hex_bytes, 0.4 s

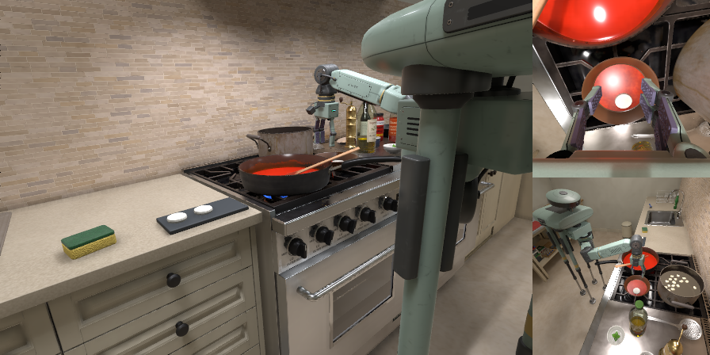R 219 189 1138, -1 100 10, -47 -9 88, 62. Base. Camera 1224, -2 27 96, 100 6 0

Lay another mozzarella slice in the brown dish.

D347087B67CD82F9CC7AE800800800
